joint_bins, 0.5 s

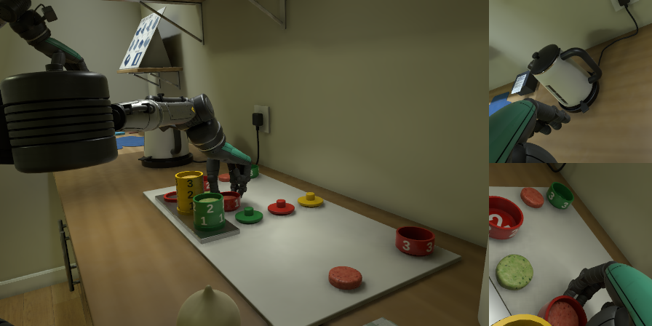R joints 27 96 -22 114 74 -53 34, 491 -418 40, -1 -1 -100, 100 -9 -1, 50, tips 15 15 124, 23 80 125, 5 80 125, -10 40 63, -21 39 56. L joints 121 29 -73 107 80 -103 75, 453 21 272, 0 0 -100, -100 0 0, 96, tips 15 12 123, 21 -106 124, 4 -106 125, -13 -107 122, -28 -104 102. Torso joints 222. Base. Camera -148 -856 305, 83 51 -24, 51 -86 -4

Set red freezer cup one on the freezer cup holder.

148 101 171 122 136 61 110 92 128 129 128 128 127 127 128 127 128 128 128 126 128 129 125 128 128 128 128 128 128 128 255 128 128 128 128 128 128 128 128 128 128 128 128 128 128 128 128 128 128 128
